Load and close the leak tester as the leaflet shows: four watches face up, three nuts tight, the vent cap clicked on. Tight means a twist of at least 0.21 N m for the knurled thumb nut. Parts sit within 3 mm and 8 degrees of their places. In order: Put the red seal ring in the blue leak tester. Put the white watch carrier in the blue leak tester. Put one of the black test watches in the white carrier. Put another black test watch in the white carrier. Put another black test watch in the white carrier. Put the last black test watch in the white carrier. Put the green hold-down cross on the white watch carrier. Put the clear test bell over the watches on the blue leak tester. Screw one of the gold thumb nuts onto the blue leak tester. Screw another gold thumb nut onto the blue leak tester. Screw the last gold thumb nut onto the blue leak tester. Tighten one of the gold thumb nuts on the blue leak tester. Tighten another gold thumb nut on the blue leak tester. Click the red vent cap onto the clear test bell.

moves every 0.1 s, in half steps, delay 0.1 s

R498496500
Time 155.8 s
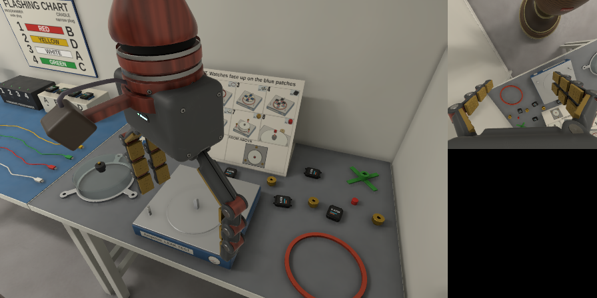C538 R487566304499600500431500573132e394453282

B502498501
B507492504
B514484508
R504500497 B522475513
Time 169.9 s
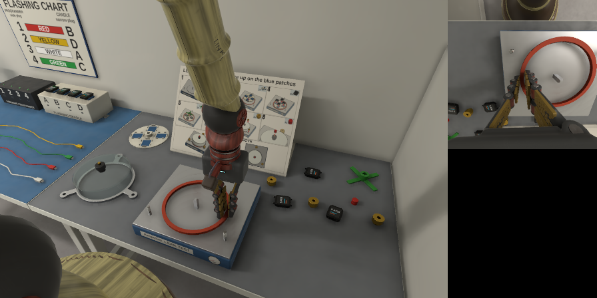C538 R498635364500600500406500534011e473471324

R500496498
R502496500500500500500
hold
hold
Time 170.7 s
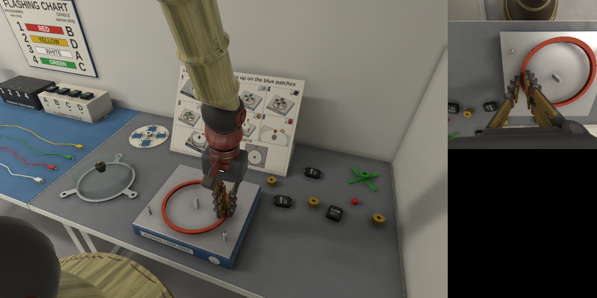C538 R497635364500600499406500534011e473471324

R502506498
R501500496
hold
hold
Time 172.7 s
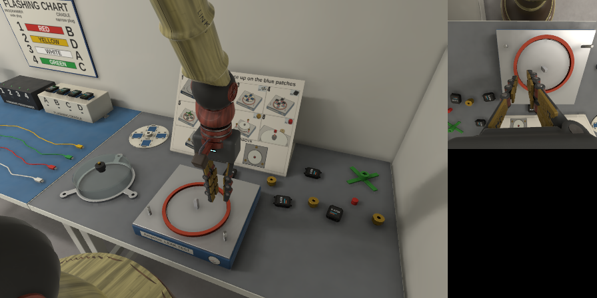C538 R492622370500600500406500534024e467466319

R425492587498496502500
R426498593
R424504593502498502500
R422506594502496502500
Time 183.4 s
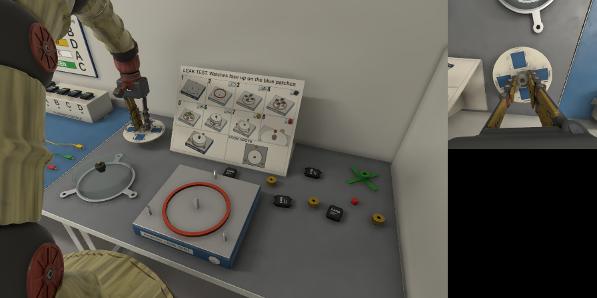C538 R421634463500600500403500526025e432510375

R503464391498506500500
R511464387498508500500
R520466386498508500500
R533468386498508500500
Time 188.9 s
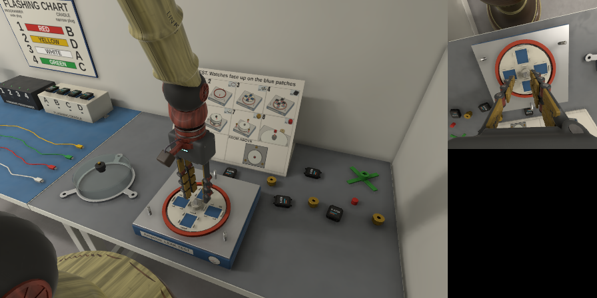C538 R482624370500600500414500552038e461465319

R616494504
R620508503
R619512500498502498500
R619514500
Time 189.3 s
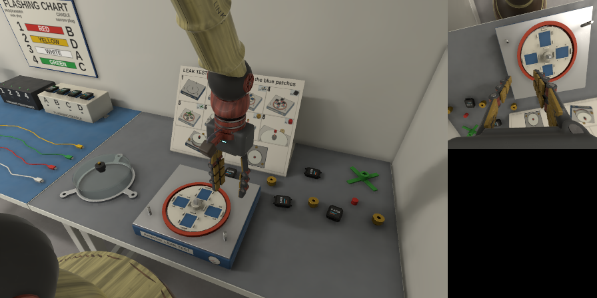C538 R500621371499600500414499552054e471466319

R620516503
R620522505
R622526505
R622526503502502498500
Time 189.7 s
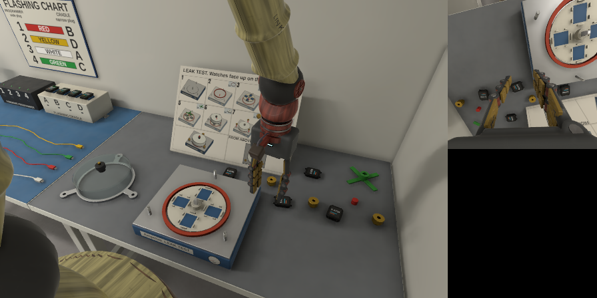C538 R527625372498600499415499553054e485473324

R622524503
R619522501
R613524502499500496500
R605526501
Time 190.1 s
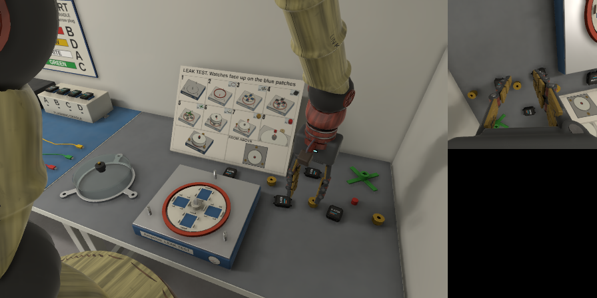C538 R551630373498600500415498553054e500482326

R589528500
R564530497
R538524497
R516510498
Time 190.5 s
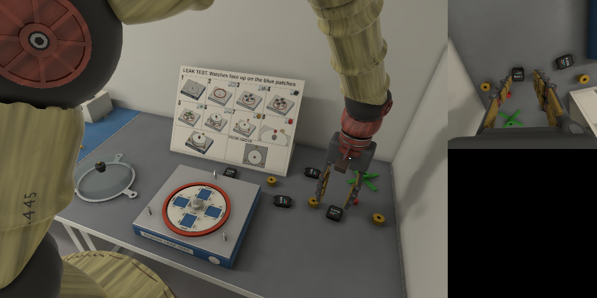C538 R569636373498600499416499553054e511492328

R502500500
hold
hold
hold
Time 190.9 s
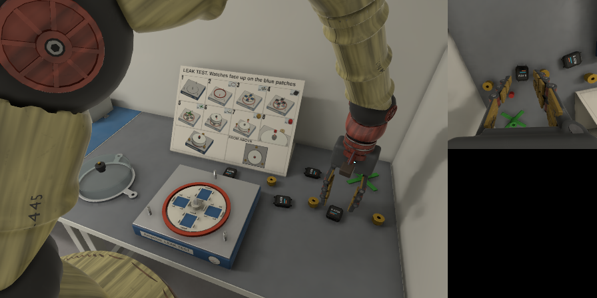C538 R571638372499600499415500553054e512493328

hold
hold
R496496499
R496496499500502500500
hold
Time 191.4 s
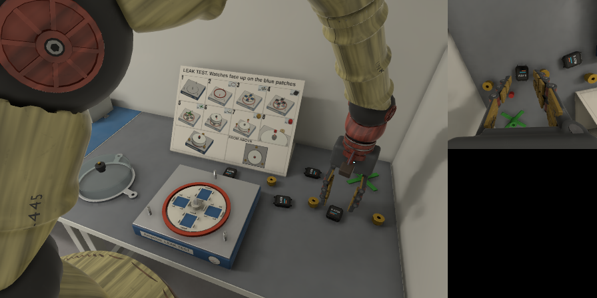C538 R571638372500600499415500553054e512493328

R498496500
hold
R498498500
R497512496500498500500
R499526492500496500500
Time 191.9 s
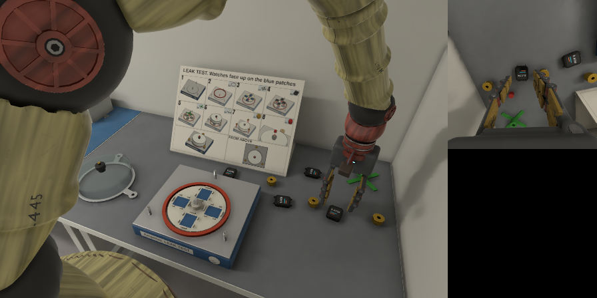C538 R571638373499600499416500554054e512493329

R499534492500496500500
R497528496
R498520498
R498514498
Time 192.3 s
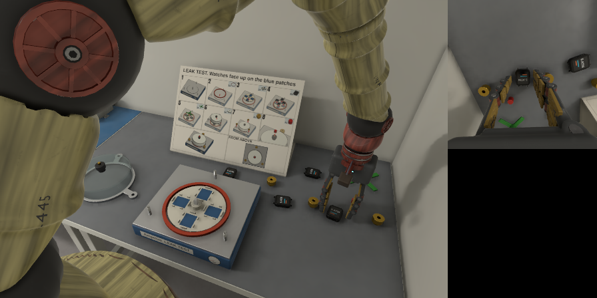C538 R571645372499600499415500552054e514497330

R498506498
hold
hold
R498496498500500500460
R498496498500500500460
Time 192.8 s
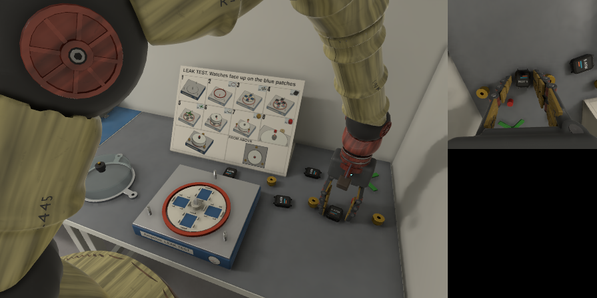C538 R571647372499600499415500552054e515499330

R498496500500500500460
hold
hold
R498496498500500500460
R498496498502500500460
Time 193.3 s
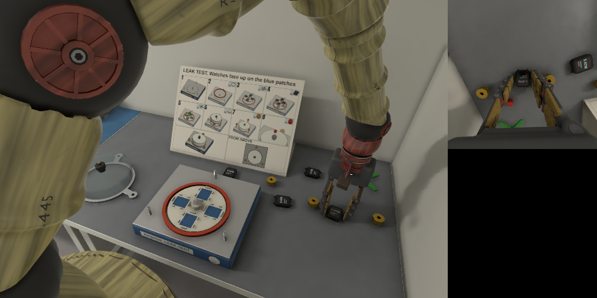C538 R571647372499600499415500552041e515499330

R498496498502500500463
hold
hold
hold
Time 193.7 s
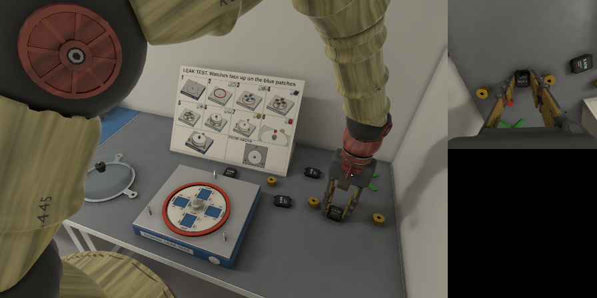C538 R571647372499600500415499552037e515498330

R498484500
R500468500
R500454498
R497454496
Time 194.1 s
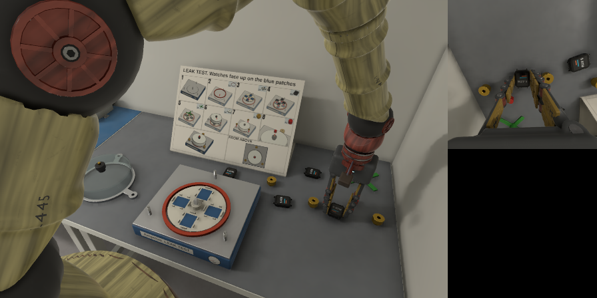C538 R572643372499600500415499552036e514497329

R498468500
R498486500498500500500
hold
hold
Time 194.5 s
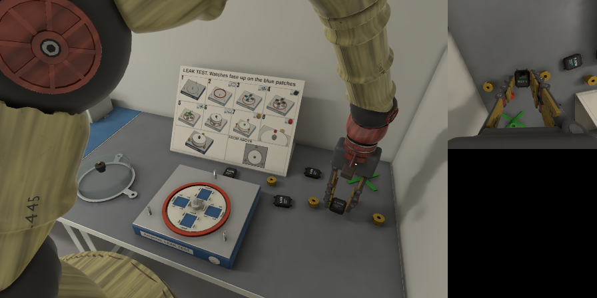C538 R571638371499600499415499552036e513493328

hold
hold
hold
hold
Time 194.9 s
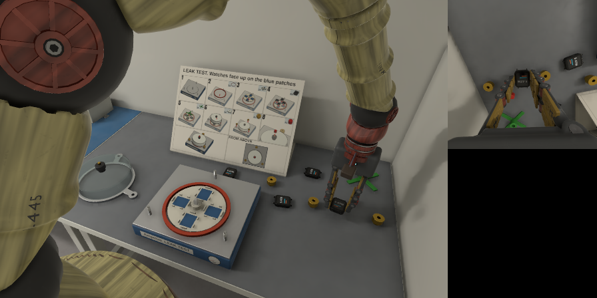C538 R572638371499600499415500552036e513493328

R498494498
hold
hold
hold
hold
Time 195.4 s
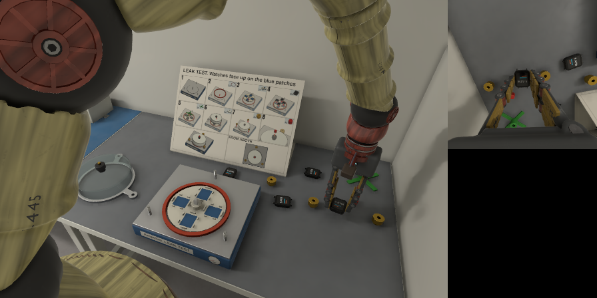C538 R572638371499600499415500552036e513493328

R471492498500510500500
R441488496500520498500
R415480496500534498500
R402476493500546500500
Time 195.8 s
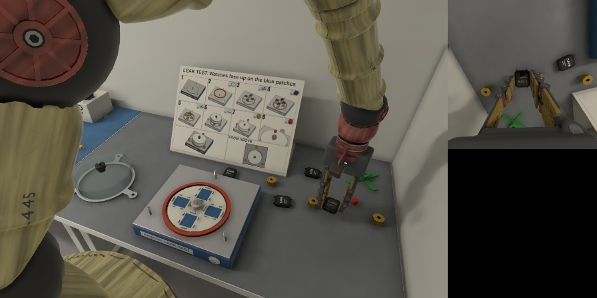C538 R565637371500600499420500560036e509490328

R396472492500554502500
R391472489500556502500
R391474489500558502500
R389478489500558502500
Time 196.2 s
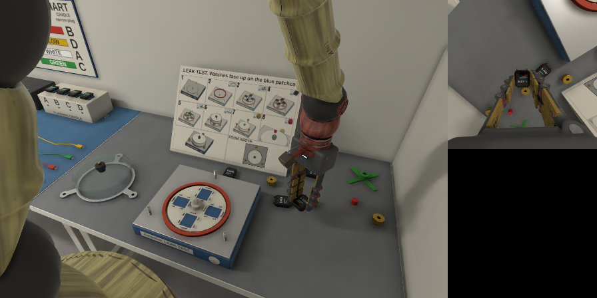C538 R544632370501600500447500585036e497481326

R388482493500558502500
R387480498500556502500
R388480495499556504500
R390480491501558504500
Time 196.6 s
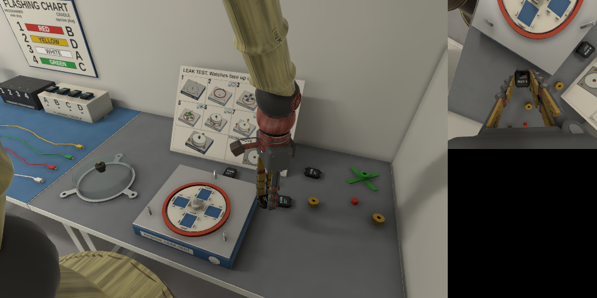C538 R521629369501600500485500599036e484473323

R387478487500558502500
R387478486500556502500
R393484489500550502500
R406498493501540504500
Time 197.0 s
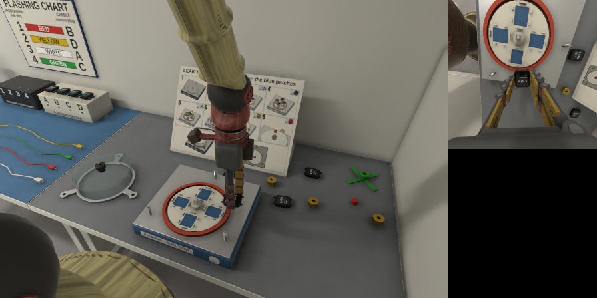C538 R501625367501600500520500598036e471467320

R441518496501524504500
R477534497
R500528498500502502500
R504510497
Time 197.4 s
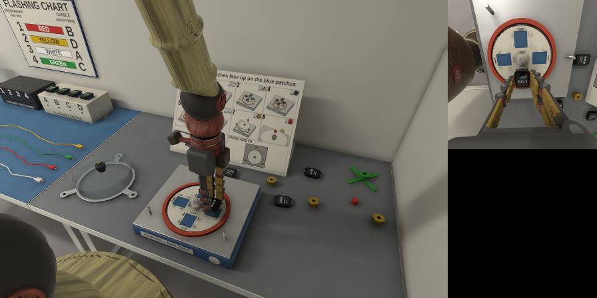C538 R488628366500600500538500592036e466467321

hold
hold
hold
hold
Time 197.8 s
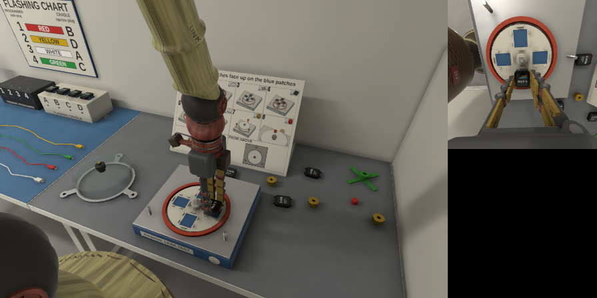C538 R488630366500600500539500592036e467468322

hold
R504500497
R504500497
hold
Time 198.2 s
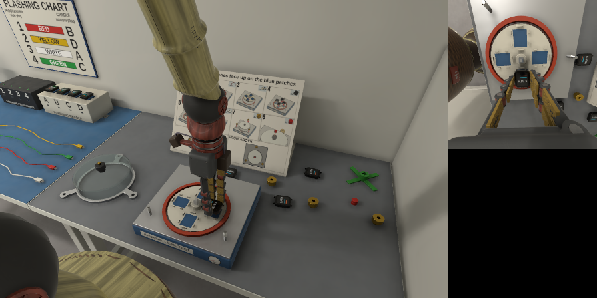C538 R489630366500600500539500592036e467468322

hold
hold
R500502498
R499510496
R499516496
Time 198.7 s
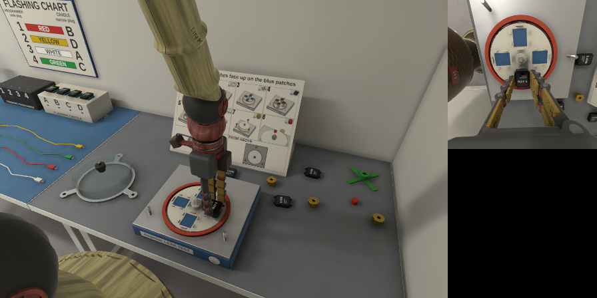C538 R489631366500600500539500592036e467469323

R499516496
hold
R499502496
hold
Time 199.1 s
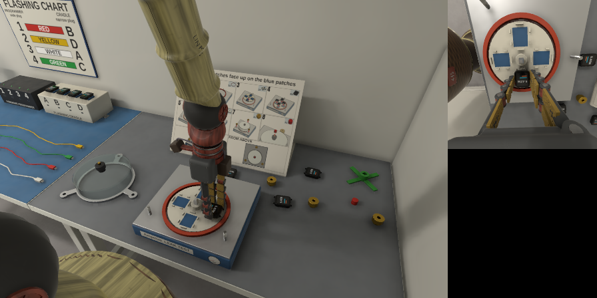C538 R489634366500600500539500592036e468470325

hold
R500500498500500500514
R500500498500500500511
hold
hold
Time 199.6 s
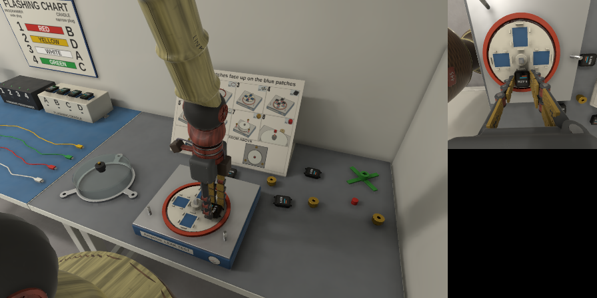C538 R489634366500600501539500592037e468470325

hold
hold
R501484496
R505460495
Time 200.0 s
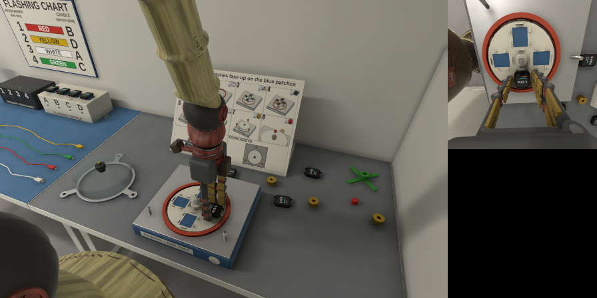C538 R489634366500600500539500592047e468471325

R525452505500498500507
R557466516500496500500
R587488528498492500500
R604500536498492500500
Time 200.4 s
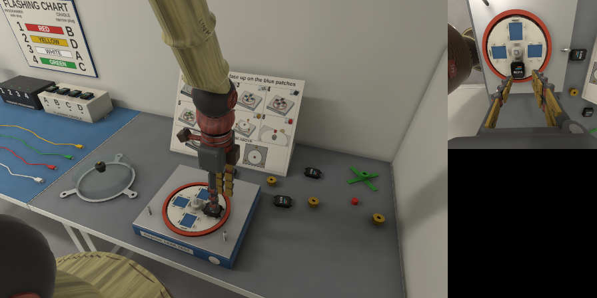C538 R496627368500600501537500593047e468467321

R604504538500492500500
R598504537502492500500
R596506537502490498500
R600508538500490498500
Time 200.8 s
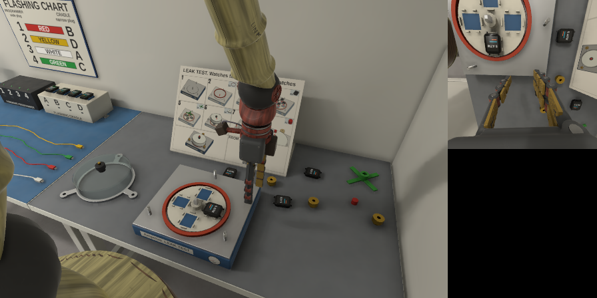C538 R516629376498600500531500595054e480473326

R598516535500492498500
R589524528502492498500
R565532517502494498500
R538536509502496498500
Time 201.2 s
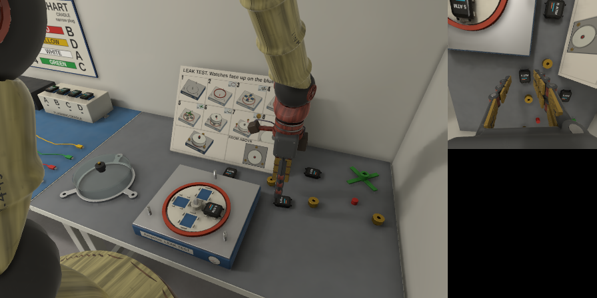C538 R535633383498600500525501597054e491481332

R515532504
hold
R498502498
hold
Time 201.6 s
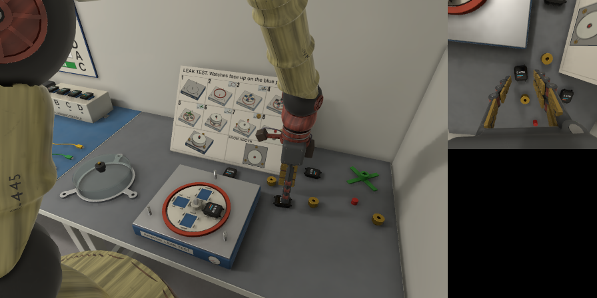C538 R539638384499600500524500597054e496487335

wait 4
R498496498
hold
hold
hold
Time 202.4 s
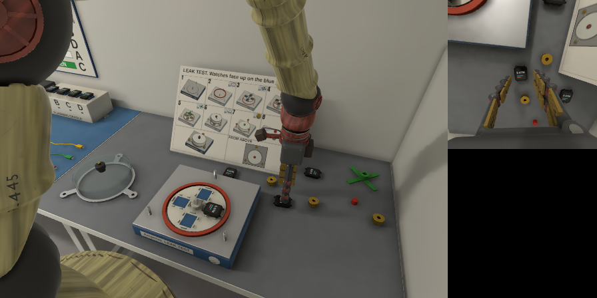C538 R539638384499600500524500597054e495486335

R495512495500498500500
R493526493500496500500
R493532493
R498526498
R498520498
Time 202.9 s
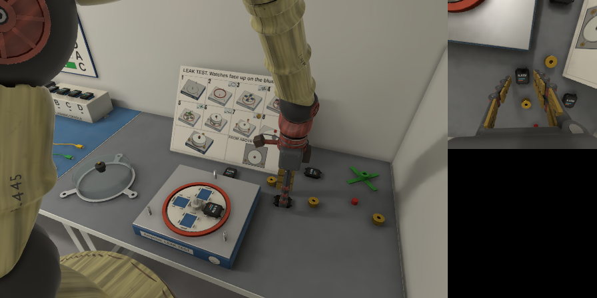C538 R538642383499600500523500597054e496489336

R497516496
R500506498
R500500498
hold
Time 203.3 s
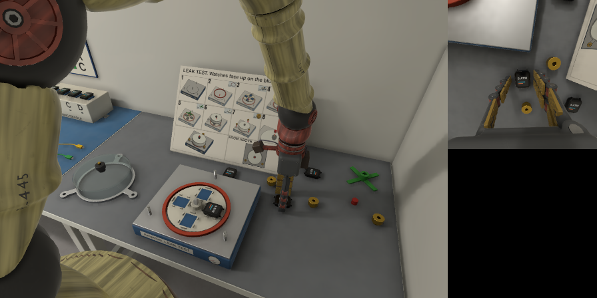C538 R537647383499600500522500597054e498491338

R498496498500498500460
R498498498500498500460
R500498498500500500460
hold
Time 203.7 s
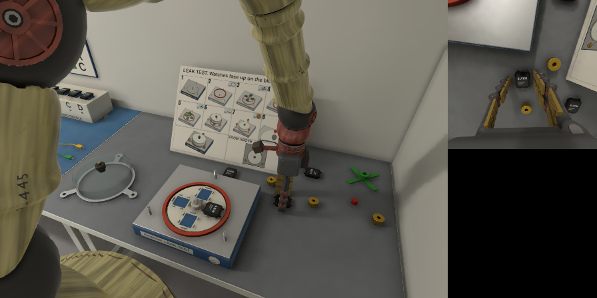C538 R537647383499600500522500598053e497491338

R500496498500500500460
R500496498500500500460
R500496498500500500463
hold
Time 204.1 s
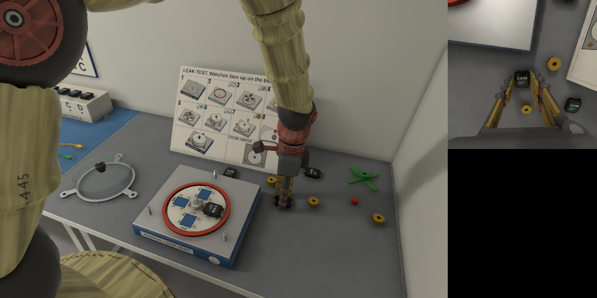C538 R537647383499600500522500598037e498491338

hold
hold
R500488498
R500474498
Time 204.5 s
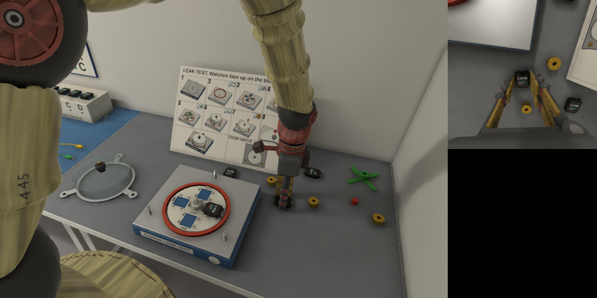C538 R537647383499600500522500598036e498491338

R502460498
R499456496
R497464494
R497480496
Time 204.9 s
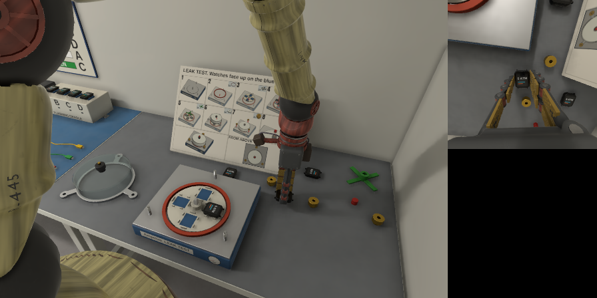C538 R538640383499600500522500598036e496487335

hold
hold
hold
R487472494500488500500
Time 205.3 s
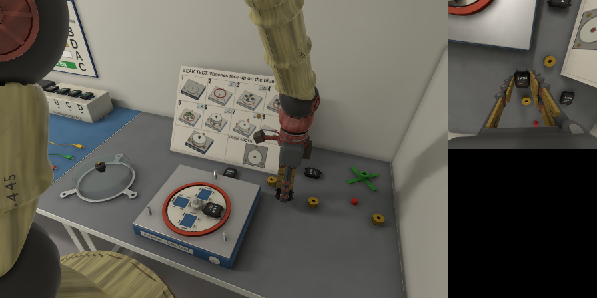C538 R537639383499600500522500598036e495486335

R472448488500474500500
R447436479502458498500
R421446467500448500500
R402458461500440500500
